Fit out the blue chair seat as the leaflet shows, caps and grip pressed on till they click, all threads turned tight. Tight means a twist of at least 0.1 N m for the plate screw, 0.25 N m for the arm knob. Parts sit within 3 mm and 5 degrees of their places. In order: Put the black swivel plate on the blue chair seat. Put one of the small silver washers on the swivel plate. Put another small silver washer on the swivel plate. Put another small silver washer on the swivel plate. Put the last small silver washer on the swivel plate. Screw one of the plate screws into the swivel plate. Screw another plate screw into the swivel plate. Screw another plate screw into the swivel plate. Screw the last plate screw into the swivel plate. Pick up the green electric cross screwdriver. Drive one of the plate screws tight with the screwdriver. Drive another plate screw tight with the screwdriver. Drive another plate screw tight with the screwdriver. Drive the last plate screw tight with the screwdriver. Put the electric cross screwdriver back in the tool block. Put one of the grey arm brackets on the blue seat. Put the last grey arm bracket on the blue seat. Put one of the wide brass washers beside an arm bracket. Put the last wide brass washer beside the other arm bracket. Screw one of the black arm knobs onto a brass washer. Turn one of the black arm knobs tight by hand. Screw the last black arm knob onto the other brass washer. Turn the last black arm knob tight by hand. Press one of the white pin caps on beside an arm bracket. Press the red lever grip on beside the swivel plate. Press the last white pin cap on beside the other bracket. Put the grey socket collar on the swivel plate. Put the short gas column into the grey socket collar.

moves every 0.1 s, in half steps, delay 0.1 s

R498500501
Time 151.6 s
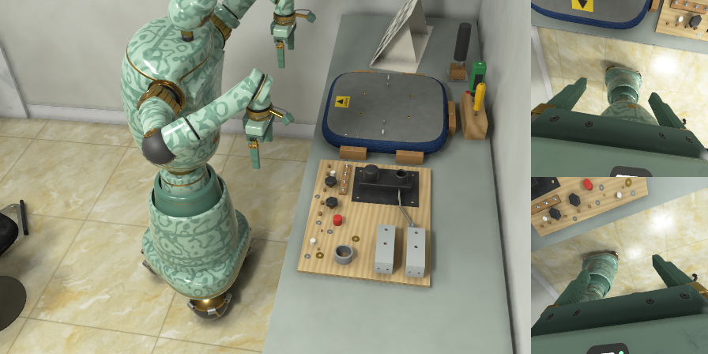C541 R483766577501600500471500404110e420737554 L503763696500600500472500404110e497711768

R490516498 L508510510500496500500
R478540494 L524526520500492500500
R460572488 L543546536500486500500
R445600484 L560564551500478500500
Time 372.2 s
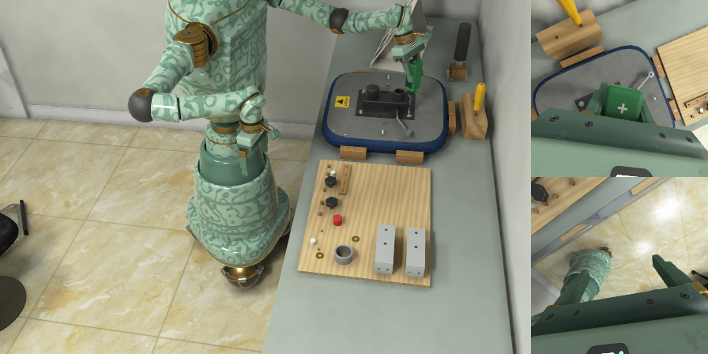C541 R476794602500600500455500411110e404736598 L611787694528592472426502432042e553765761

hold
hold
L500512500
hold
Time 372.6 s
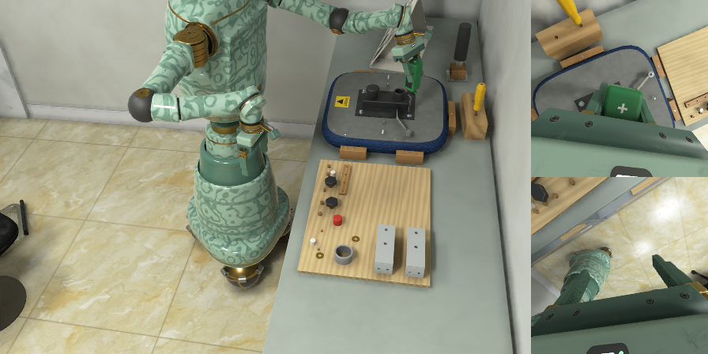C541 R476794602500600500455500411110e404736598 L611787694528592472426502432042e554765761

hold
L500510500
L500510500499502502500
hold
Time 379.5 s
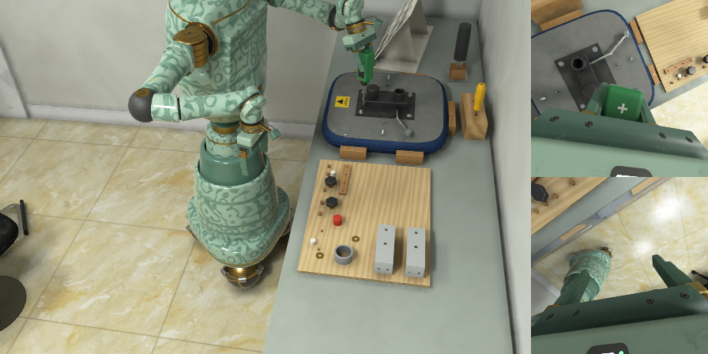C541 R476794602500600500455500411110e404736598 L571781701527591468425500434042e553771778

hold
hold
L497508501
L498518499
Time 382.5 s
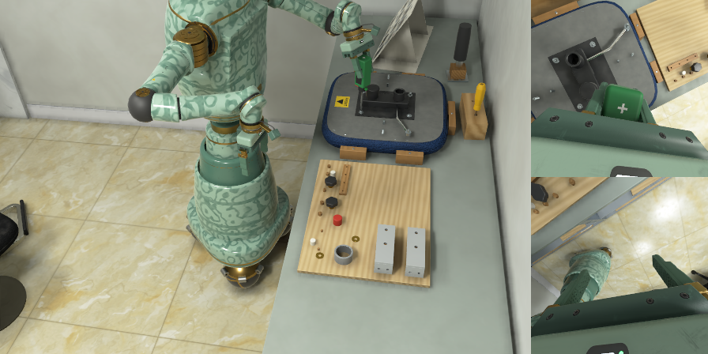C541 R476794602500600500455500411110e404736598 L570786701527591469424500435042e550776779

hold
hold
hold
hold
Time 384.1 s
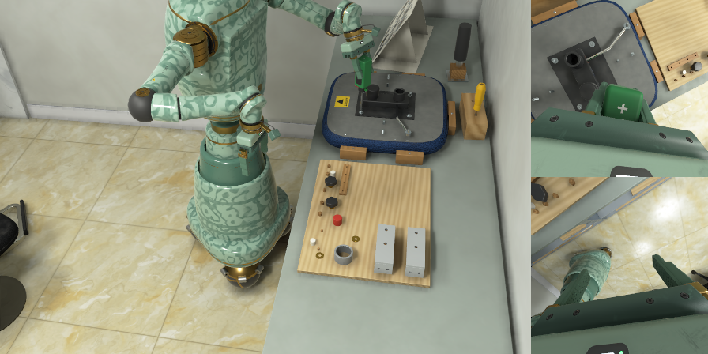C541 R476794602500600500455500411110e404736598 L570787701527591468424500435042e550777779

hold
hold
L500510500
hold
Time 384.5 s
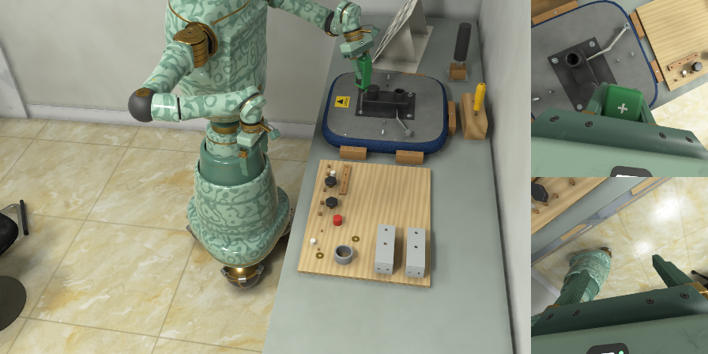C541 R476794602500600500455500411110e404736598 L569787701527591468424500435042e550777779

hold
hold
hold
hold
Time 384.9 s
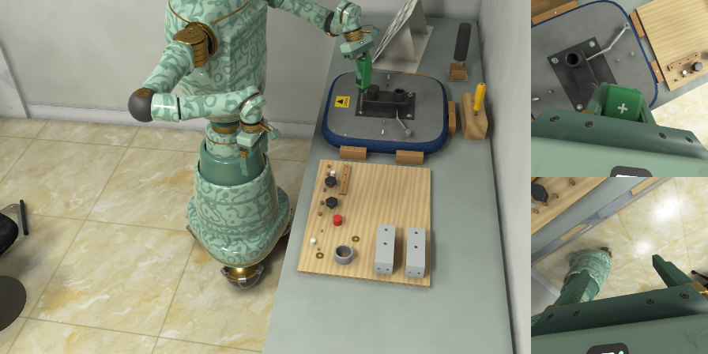C541 R476794602500600500455500411110e404736598 L569787701527591468424500435042e550777779

hold
hold
hold
L500510500
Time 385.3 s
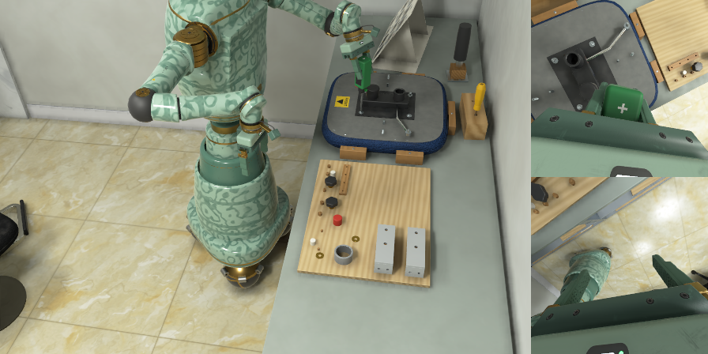C541 R476794602500600500455500411110e404736598 L570787701527591468424500435042e550777779

hold
L498508499502504501500
hold
L498510499
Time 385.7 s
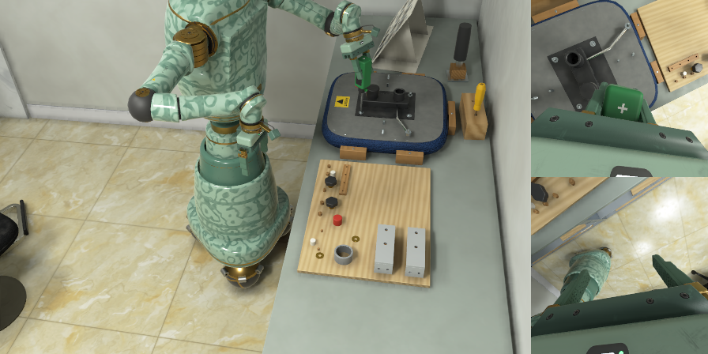C541 R476794602500600500455500411110e404736598 L570787701527591469425500434042e550777779

hold
hold
hold
L500508500
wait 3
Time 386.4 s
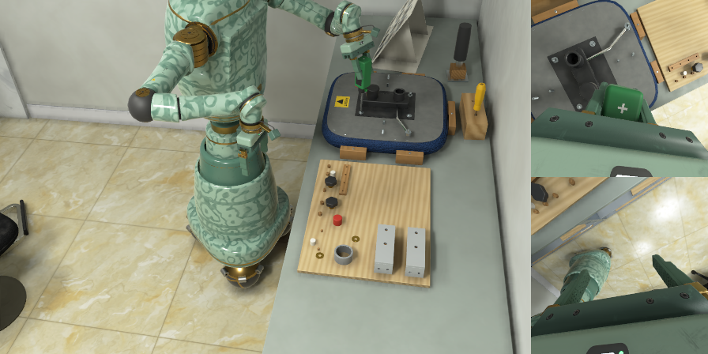C541 R476794602500600500455500411110e404736598 L570787701527591469424500435042e550777779

L499510502
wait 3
L500504500500498500500
L500500500500494500500
L500496500500494500500
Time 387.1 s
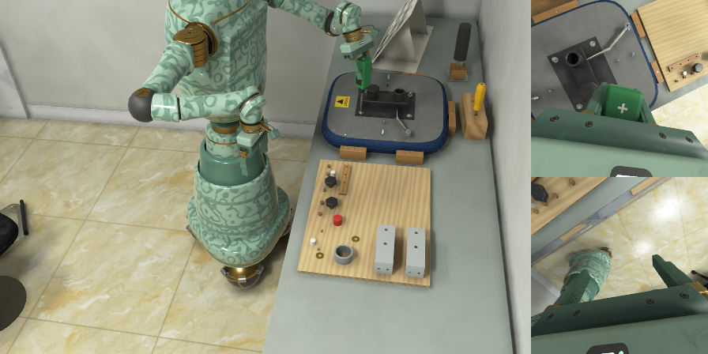C541 R476794602500600500455500411110e404736598 L570787701528591469425500434042e550777779

L499492502
L499480502
L497470503500500500500
L493466514
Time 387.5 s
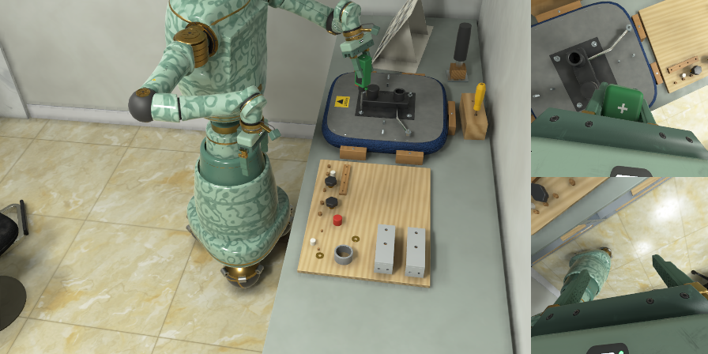C541 R476794602500600500455500411110e404736598 L570785701528591470426500432042e551775779

L487464531500502500500
L480470569500504500500e509478567
L484480607500504500500e494488602
L512490623499506502500e478500617
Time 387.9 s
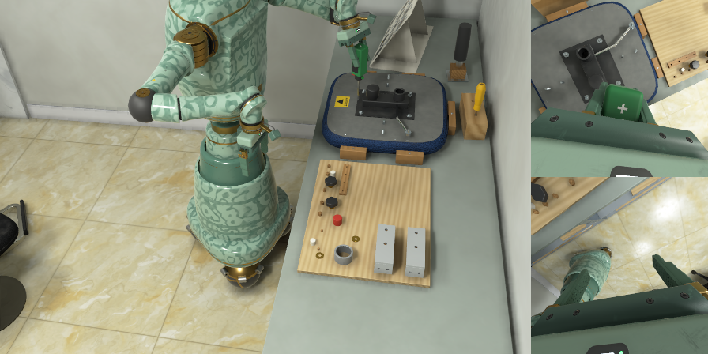C541 R476794602500600500455500411110e404736598 L567779711528591469425500434042e554769786

L542496616501506503500e467506605
L551512585502504501500
L542524551
L524520523
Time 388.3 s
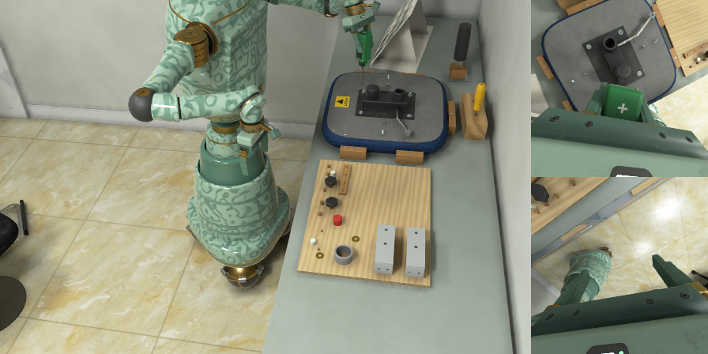C541 R476794602500600500455500411110e404736598 L575781733526591468423499436042e547772808

hold
hold
hold
L498508499
L498518499
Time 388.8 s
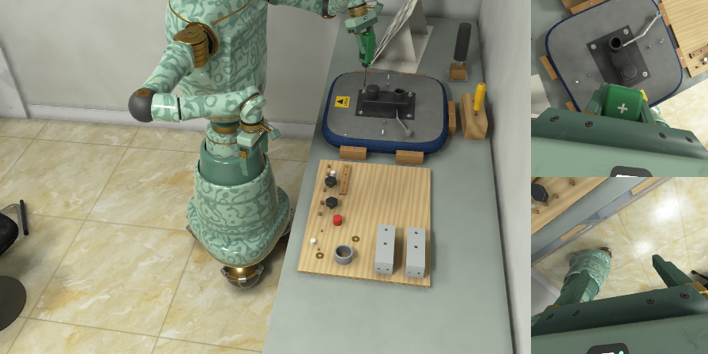C541 R476794602500600500455500411110e404736598 L576782734526591468423500436042e546773808

L498518499501500498500
L497512501
L499504502
hold
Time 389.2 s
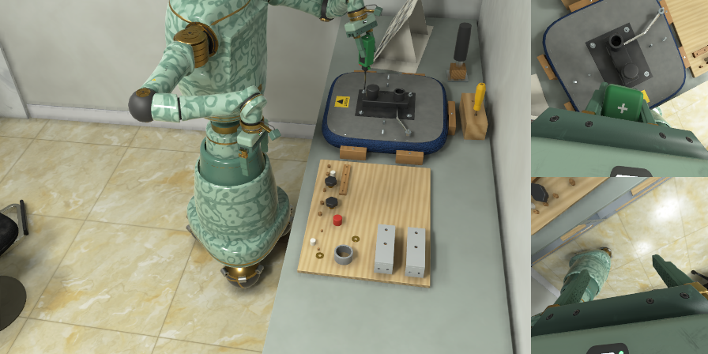C541 R476794602500600500455500411110e404736598 L576786733527591469423500436042e544776808

hold
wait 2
L500502500
L500508500
L499510502
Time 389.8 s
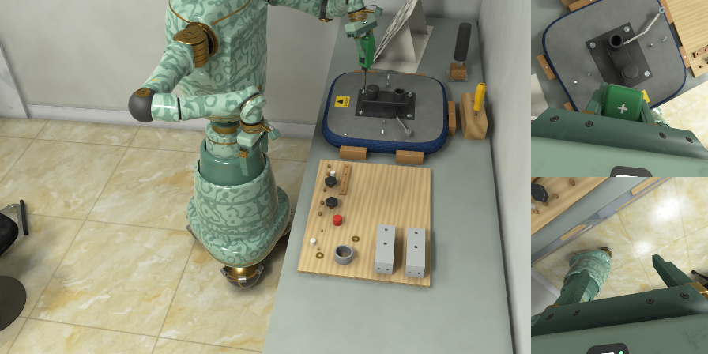C541 R476794602500600500455500411110e404736598 L576786733526591468423500436042e544776808

L499512502
L500510500
L502510501502502501500
hold
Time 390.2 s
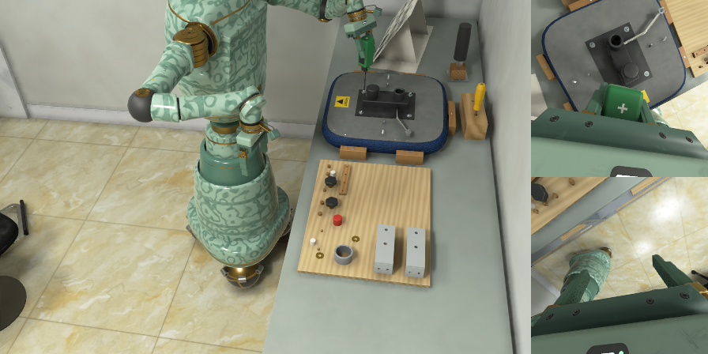C541 R476794602500600500455500411110e404736598 L576786734527591468423500436042e544776809

hold
L500508500
hold
hold
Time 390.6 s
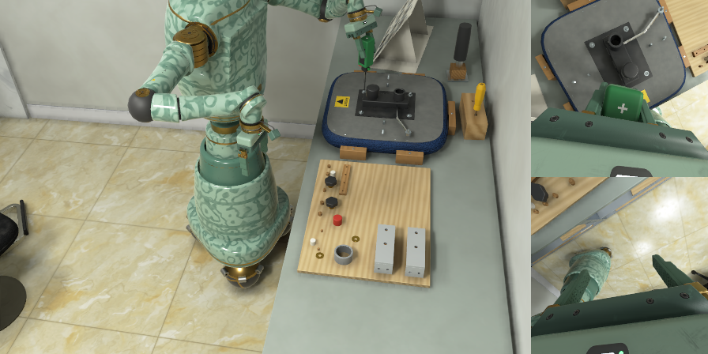C541 R476794602500600500455500411110e404736598 L576786734526591468423500437042e544777809

L500508500
hold
hold
L502510501
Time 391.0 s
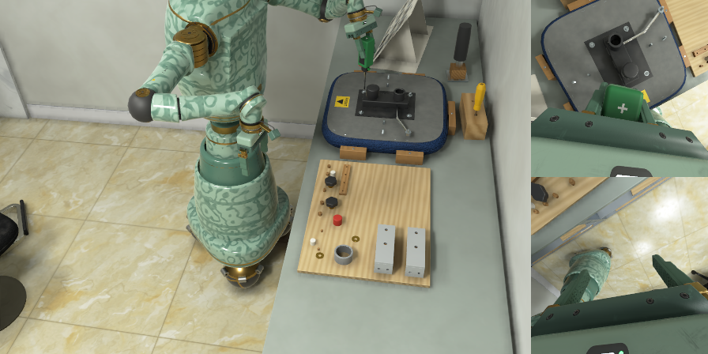C541 R476794602500600500455500411110e404736598 L576786733526591468423500437042e544777808

hold
L500508500
L500508500
hold
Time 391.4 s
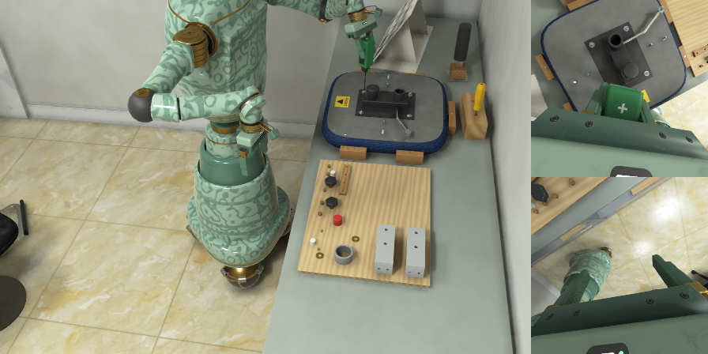C541 R476794602500600500455500411110e404736598 L576786733526591468423500437042e544777809

hold
L500508500
hold
L500510500503502499500
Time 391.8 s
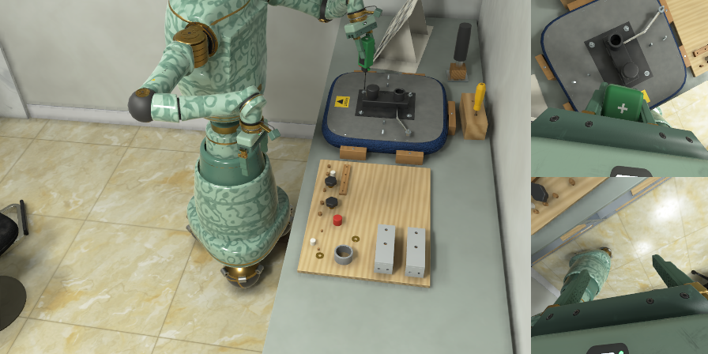C541 R476794602500600500455500411110e404736598 L576787733526591468423500437042e543777809

hold
hold
L501508503
hold
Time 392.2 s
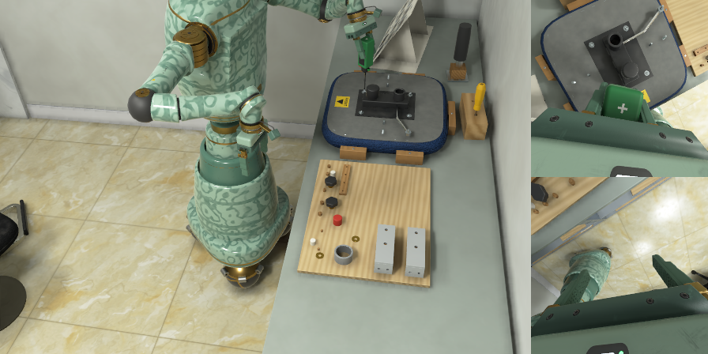C541 R476794602500600500455500411110e404736598 L576787733526591468422500437042e543777809

L502508501
L502508501
hold
L501510503
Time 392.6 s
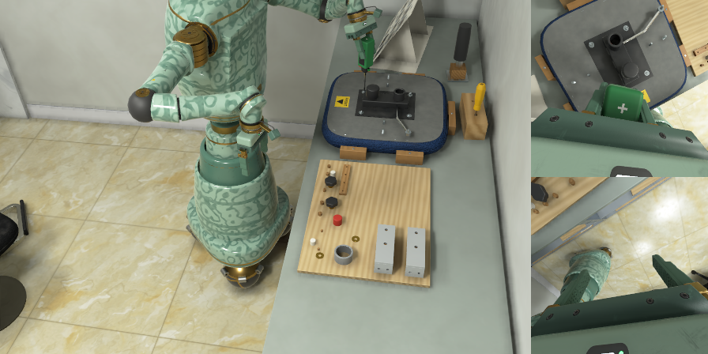C541 R476794602500600500455500411110e404736598 L576787733526591468422500437042e543777808

hold
hold
L502508501
hold
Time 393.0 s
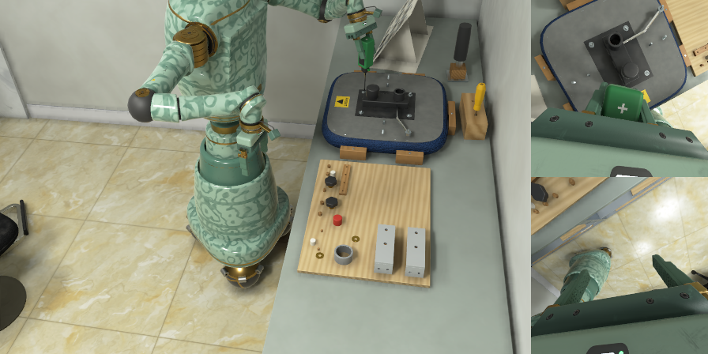C541 R476794602500600500455500411110e404736598 L576787733526591468422500437042e543777809

hold
L501510503
hold
hold
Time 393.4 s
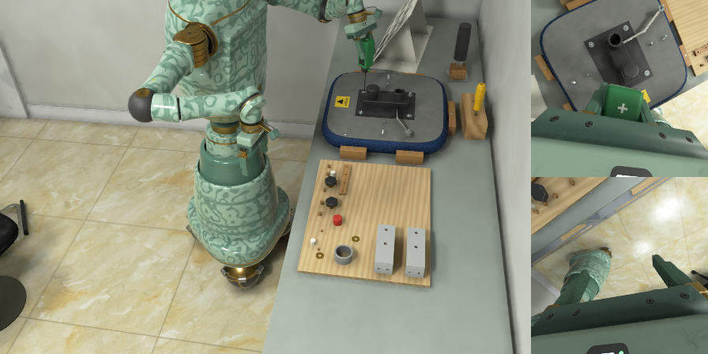C541 R476794602500600500455500411110e404736598 L576787733526591468422500437042e543777809

L502508501503502499500
hold
hold
hold
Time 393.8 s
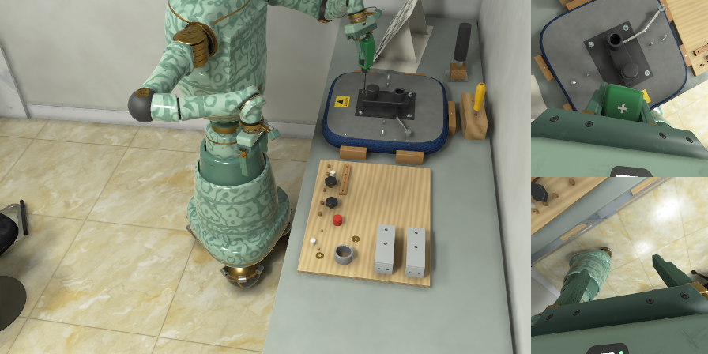C541 R476794602500600500455500411110e404736598 L576787733526591468422500437042e543777808

L499510502
hold
hold
L500508500
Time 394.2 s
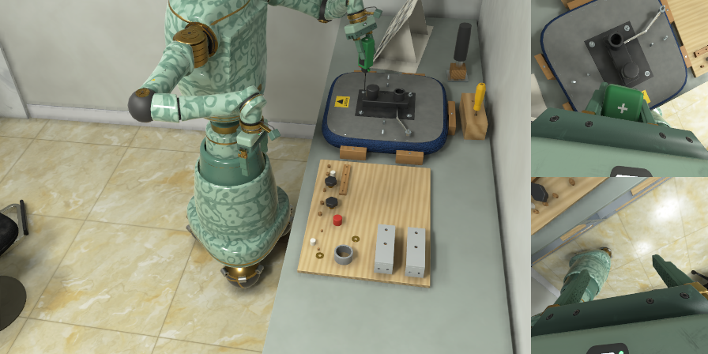C541 R476794602500600500455500411110e404736598 L576787733527591468423500436042e543777809

hold
hold
hold
L502510501
hold
hold
hold
L502508501
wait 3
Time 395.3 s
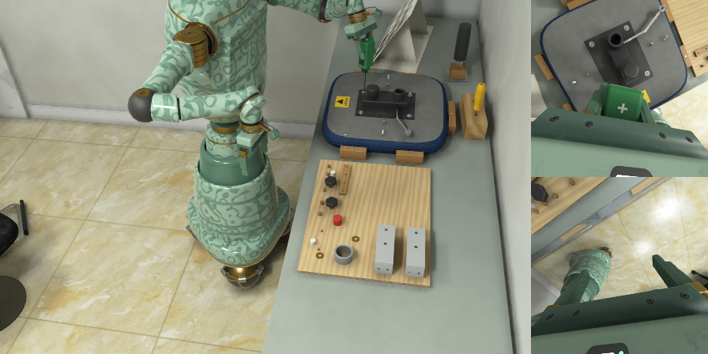C541 R476794602500600500455500411110e404736598 L576787733526591468423500437042e543777809

L499510502
L499510502503504499500
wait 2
L502504501503498499500
L501500503503494499500
